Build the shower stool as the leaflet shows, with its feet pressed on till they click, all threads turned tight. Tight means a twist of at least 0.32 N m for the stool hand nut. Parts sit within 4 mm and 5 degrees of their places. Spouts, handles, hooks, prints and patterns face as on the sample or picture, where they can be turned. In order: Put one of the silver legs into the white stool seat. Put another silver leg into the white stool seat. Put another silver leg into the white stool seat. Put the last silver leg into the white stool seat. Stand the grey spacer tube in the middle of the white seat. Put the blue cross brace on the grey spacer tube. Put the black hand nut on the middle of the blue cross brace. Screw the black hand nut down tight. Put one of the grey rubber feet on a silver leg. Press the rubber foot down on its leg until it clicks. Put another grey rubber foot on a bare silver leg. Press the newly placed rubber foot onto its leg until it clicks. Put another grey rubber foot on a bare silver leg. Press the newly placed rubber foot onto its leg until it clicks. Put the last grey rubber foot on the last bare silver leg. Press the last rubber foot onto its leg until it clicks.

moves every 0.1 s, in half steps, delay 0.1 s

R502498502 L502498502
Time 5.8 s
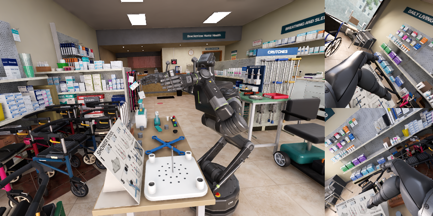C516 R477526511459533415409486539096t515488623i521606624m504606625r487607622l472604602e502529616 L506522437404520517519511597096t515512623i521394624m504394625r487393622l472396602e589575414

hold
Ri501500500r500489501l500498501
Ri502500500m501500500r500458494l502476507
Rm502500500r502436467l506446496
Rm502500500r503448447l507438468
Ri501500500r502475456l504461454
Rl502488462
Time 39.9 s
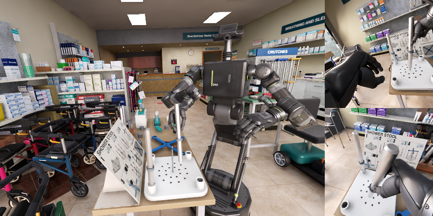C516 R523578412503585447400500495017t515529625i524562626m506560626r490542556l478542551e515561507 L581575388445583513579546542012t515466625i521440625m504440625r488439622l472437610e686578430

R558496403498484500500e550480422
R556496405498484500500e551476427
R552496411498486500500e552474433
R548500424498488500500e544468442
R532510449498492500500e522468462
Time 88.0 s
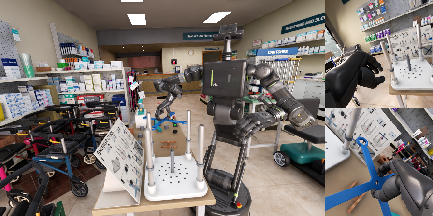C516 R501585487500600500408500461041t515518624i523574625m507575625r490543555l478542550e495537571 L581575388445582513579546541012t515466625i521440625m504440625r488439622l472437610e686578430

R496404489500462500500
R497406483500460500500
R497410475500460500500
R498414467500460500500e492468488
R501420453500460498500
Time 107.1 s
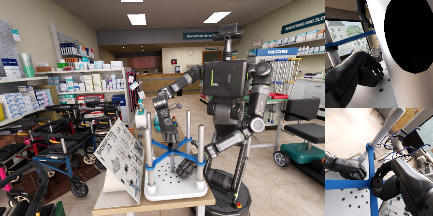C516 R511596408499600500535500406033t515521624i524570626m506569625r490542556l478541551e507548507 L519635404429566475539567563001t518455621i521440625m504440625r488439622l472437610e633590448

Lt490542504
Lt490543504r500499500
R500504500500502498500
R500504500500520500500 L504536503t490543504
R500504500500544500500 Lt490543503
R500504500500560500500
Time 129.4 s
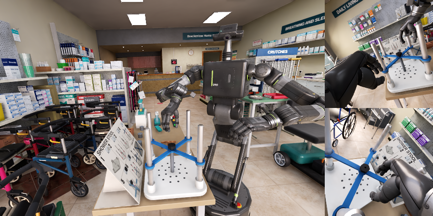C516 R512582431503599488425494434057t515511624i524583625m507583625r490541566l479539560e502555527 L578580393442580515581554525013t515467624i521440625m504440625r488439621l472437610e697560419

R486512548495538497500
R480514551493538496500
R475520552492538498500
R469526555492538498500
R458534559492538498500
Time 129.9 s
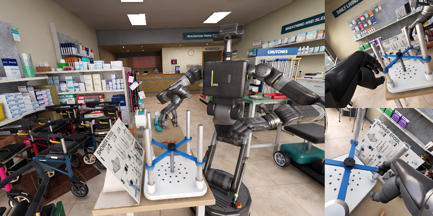C516 R507586444499598481407492463057t515511624i524583625m507583625r490541566l479539560e503561535 L578580393442580515581554525013t515467624i521440625m504440625r488439621l472437610e697560419

R447540563492538498500e500510559
R438546565490538498500e499506565
R434548566491536496500
R434548564491536496500
R433542562490538498500
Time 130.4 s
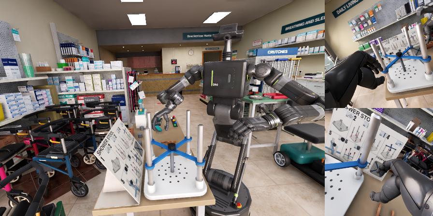C516 R493598459495596474400494497057t515511624i524583625m507583625r490541566l479539560e504563551 L578580393442580515581554525013t515467624i521440625m504440625r488439621l472437610e697560419

R435540560490538498500
R435538559490538498500e504498540
R436536557492538500500
R436534557492538500500
R438532555490538500500
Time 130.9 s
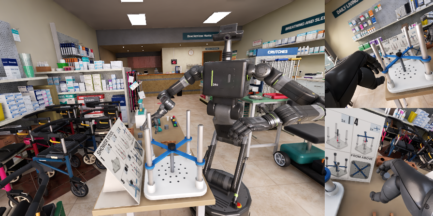C516 R475608474486594469405496531057t515511624i524583625m507583625r490541566l479539560e506564561 L578580393442580515581554525013t515467624i521440625m504440625r488439621l472437610e697560419

R436532555490538500500
R439532551490538500500e504502511
R441538549492536500500
R449550541494530501500
R463560531496522501500
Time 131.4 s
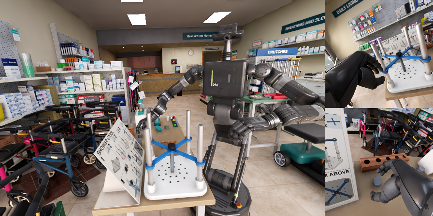C516 R459617487476591467420500560057t515511624i524583625m507583625r490541566l479539560e507565564 L578580393442580515581554525013t515467624i521440625m504440625r488439621l472437610e697560419

R482554517498514502500 L500498500
R493536507
R500518502
hold
hold
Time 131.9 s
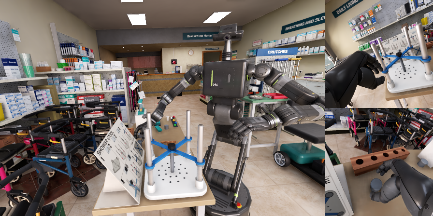C516 R455627490472591468425501566057t515511624i524583625m507583625r490541566l479539560e510569563 L578580393442580515581554525013t515467624i521440625m504440625r488439621l472437610e697560419

hold
R500498500
hold
R500496502
R502496502 L498498502
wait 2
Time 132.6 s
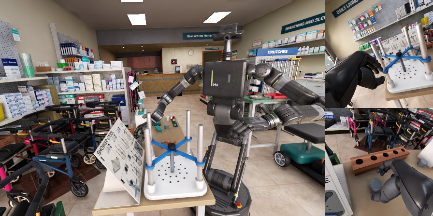C516 R455627491472591468425501566057t515511624i524583625m507583625r490541566l479539560e510569563 L578580393442580515581554525013t515467624i521440625m504440625r488439621l472437610e697560419

R500498502
L502500500
R500508502t500506500i500495500m500495500
R497528504500498500500
R495540505i500495500m500495500 L500498500
R497538504t500504500i500495500m500495500
R500524502t500504500i500495500m500495500e501504494
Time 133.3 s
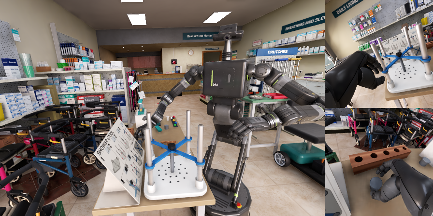C516 R454633492473591468425500566047t515516624i524577625m507578625r490541566l479539560e511571562 L578580393442580515581554525013t515467624i521440625m504440625r488439621l472437610e697560419

R502510500i500495500m500495500
Rt500503500i500496500m500495500
Rt500503500i500496500m500495500
Rt500504500i500496500m500495500
Ri500496500m500495500
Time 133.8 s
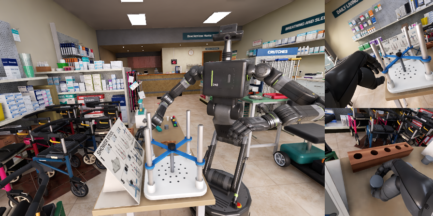C516 R454635492473591468425500566035t515520624i524571625m507570625r490541566l479539560e511570562 L578580393442580515581554525013t515467624i521440625m504440625r488439621l472437610e697560419

Rt500499500i500501500m500495500
Rt500504499i499498499m500498499
Rt501512498i499495499m499496498r500500498l500500498
Rt501521496i499491498m499493497r500500497
Rt501521495i499491498m499492497l501500497
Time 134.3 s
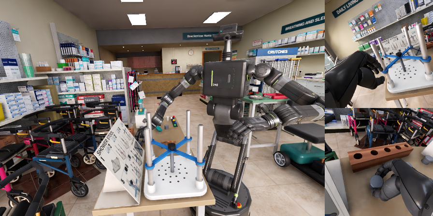C516 R454635492473591468425500566031t516522624i524569625m506567625r490541564l479539558e511570562 L578580393442580515581554525013t515467624i521440625m504440625r488439621l472437610e697560419

Ri499489497m500490496r500500497
Rt501519495r500500497l501500497
R500484500i499489498
R500458500r500500497l500500498
R499430496l500500498
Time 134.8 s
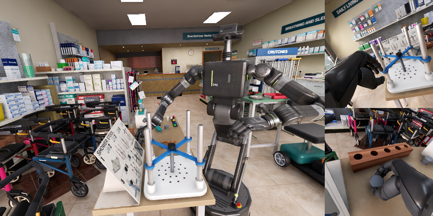C516 R455632491473591468425501566029t515524624i524568625m506567625r491540560l479539555e510569563 L578580393442580515581554525013t515467624i521440625m504440625r488439621l472437610e697560419

R500412488500496500500r500501497l500500498
R503402474500490500500e477468502
R507400456500486500500m499491497r499501498l500501498e476470489
R507402442500484500500e476474475
R509408434500482500500e478480465
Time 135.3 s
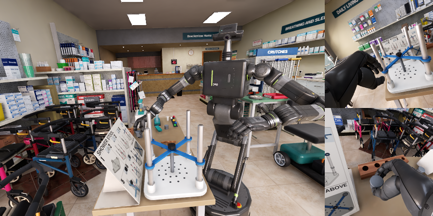C516 R456608483475591466419501559029t515523624i524568625m506566625r490541557l479540552e505563562 L578580393442580515581554525013t515467624i521440625m504440625r488439621l472437610e697560419

R507406432500480500500t502519495r500501499l500501499
R510406431500480500500
R508408430500482500500
R509410426500482500500
R509412426500484502500
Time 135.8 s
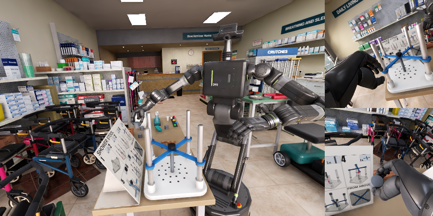C516 R458585465481591462411500545028t515524624i524568625m506566625r490542556l478541551e500558548 L578580393442580515581554525013t515467624i521440625m504440625r488439621l472437610e697560419

R511414423498484502500e485468430
R512418421498484500500
R510420416500486500500
R511428413500488500500
R512434407500490502500
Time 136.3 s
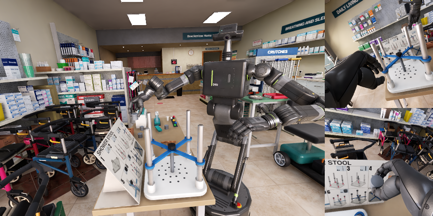C516 R461564443486591460406500533028t515524624i524568625m506566625r490542556l478541551e498549528 L578580393442580515581554525013t515467624i521440625m504440625r488439621l472437610e697560419

R515442403500490502500
R518450400500490500500
R523458396498488500500e526452411
R530466400498484502500
R536470399498478502500
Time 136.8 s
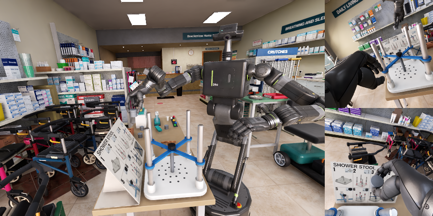C516 R466553416491591459403500522028t515524624i524568625m506566625r490542556l478541551e504538504 L578580393442580515581554525013t515467624i521440625m504440625r488439621l472437610e697560419

R540476400498472500500
R545482399498468500500
R550486402498466502500
R551492408498464502500
R549496420500466502500
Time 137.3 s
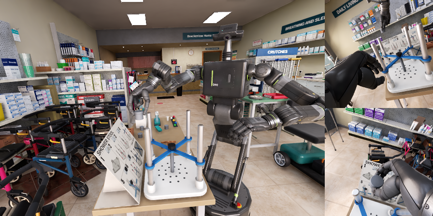C516 R479549390502591458400500494028t515524624i524568625m506566625r490542556l478541551e516529487 L578580393442580515581554525013t515467624i521440625m504440625r488439621l472437610e697560419

R536506440498472500500
R523516466498484500500
R508520489498492500500
R502512500
hold
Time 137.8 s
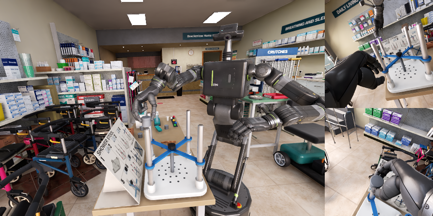C516 R484552381508590458402500480028t515524624i524568625m506566625r490542556l478541551e522527482 L578580393442580515581554525013t515467624i521440625m504440625r488439621l472437610e697560419

R499498504
Rt500519495i498490497m501492498r500501500l500501500
R499504504t502529490i498484495m500487495
R498514508t503538485i497479493m500482493
R498522510t504539484m499481492
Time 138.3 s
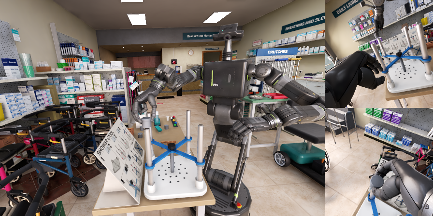C516 R484553381508590458402500480028t515524624i524567625m507566625r490543556l478542551e522528483 L578580393442580515581554525013t515467624i521440625m504440625r488439621l472437610e697560419

R498524508t504540483i497478492m499480492
R499524504
R499528504
R500536502
R500532500e500510500
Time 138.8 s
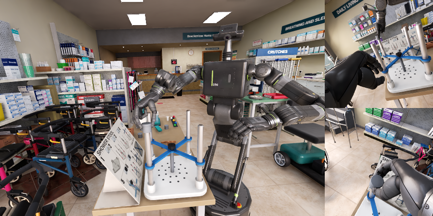C516 R484560382508590458402499480028t514524624i525567625m507566625r490543556l478542551e522532484 L578580393442580515581554525013t515467624i521440625m504440625r488439621l472437610e697560419

R500532502
R499536504t506541482
R497540504
R498534502i496480493m498479491
L496500499500502500500
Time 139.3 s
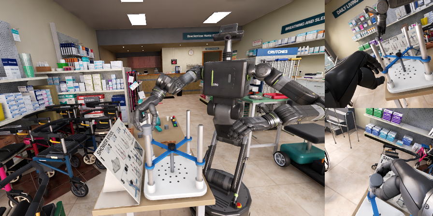C516 R484562382507590456402498480027t515524624i525567625m507566625r490543556l478542551e521533484 L578580393442580515581554525013t515467624i521440625m504440625r488439621l472437610e697560419

hold
L496500497500500500500
hold
L496500499
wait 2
R498516502t501522494i498489497m500489496
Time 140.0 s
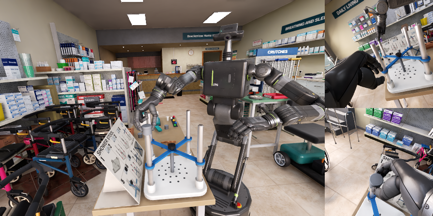C516 R484562382507590456402498480027t516524624i525568625m506566625r490543556l478542551e521533485 L578580393442580515580554524013t515467624i521440625m504440625r488439621l472437610e697560419

R498502502t499500500i500499500m500499500
R498500500t500499500i500501500m500501500
R498500500t500499500i500502500m500502500
R500498502t500500499i500503500m500503500
Rt501499499i500503500m500503500
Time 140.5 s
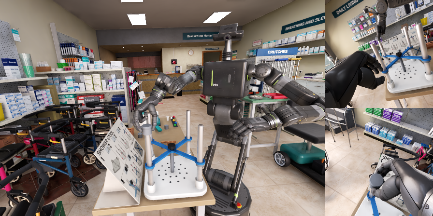C516 R484562381508590458402500480033t515521624i525569625m506568625r490543556l478542551e521532484 L578581393442580515581554524013t515467624i521440625m504440625r488439621l472437610e697560419

R501494504t500494500i499508500m500508500r500499502l501498502
Rt500488500i499512500m500513500r500498506l500499503
Rt499490501i499510500m500512500r500499505l501498506
R499492504t500495500i499506500r500499503l500499504
R499472504r500500502
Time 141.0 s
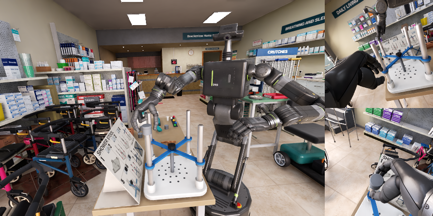C516 R484562382508590458402500480056t515510624i524582625m506581625r490541561l478540555e521532484 L578580393442580515581554524013t515467624i521440625m504440625r488439621l472437610e697560419

R498452502t500501500r500500502l500500502
R480444498r500500502
R463454493r500500502e519430475
R460484494r500500502l500500501e523438476
R468512496e527462479
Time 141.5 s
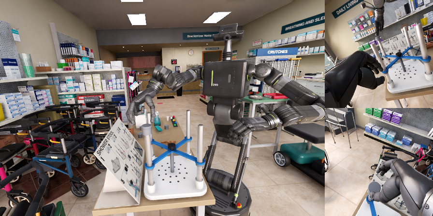C516 R479551380508590458402500480057t515511624i524583625m506583625r490541564l478540558e524520480 L578580393442580515581554524013t515467624i521440625m504440625r488439621l472437610e697560419

R482528500r500500502l500500501e517490485
R493526503r500499501e506504491
R499524506
R499532504l501499501
R500540502t496501500
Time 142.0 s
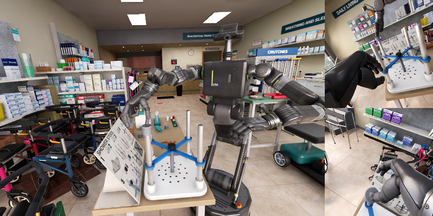C516 R476555380509590457402500480058t519510624i524583625m506583625r490540566l478540559e525519479 L578580393442580515581554524013t515467624i521440625m504440625r488439621l472437610e697560419

R500546500t494502500
R498546498t492502501
Rt490502501
Rt488502501
Rt486502500
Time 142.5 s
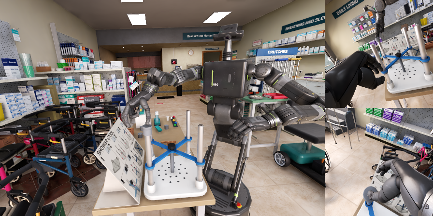C516 R476556381510589456402501480057t522510624i524583625m506583625r490540566l479539560e525520479 L579580394442580515580554524013t515467624i521440625m504440625r488439621l472437610e697560419

R499538496t485502500
R498516498t484502500
R498492500t483502500e493492503
R502478513t483501499e464498526
R508468532501502504500
